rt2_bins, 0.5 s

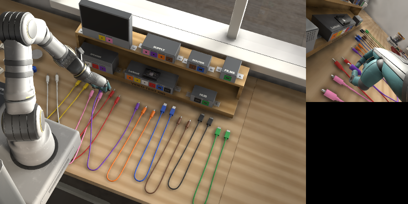R 408 -57 844, 11 -4 -99, 3 -100 4, 1, tips 15 29 90, 16 46 92, 5 38 53. Base. Camera -400 -547 2160, 53 19 -83, 39 -92 4

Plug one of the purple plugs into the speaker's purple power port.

0 135 153 119 134 129 128 255 128 128 128 128 128 128 128 128 128 128 128 128
